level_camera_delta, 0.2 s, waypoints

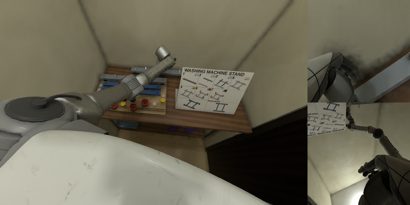R 280 527 -152, 49 -82 28, -60 -9 80, 104, tips 9 -10 133, 25 112 135, 7 113 135, -11 113 131. L 83 633 744, 0 100 0, -10 0 -99, 59, tips 12 -13 133, 25 -89 135, 7 -89 136, -11 -89 131. Base. Camera 718, 0 85 53, 100 0 0

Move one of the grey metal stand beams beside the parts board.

R500500500500500500500t500500500i500500500m500500500r500500500 L500511503505500500499i500500500m500500500r500500500 B500500500
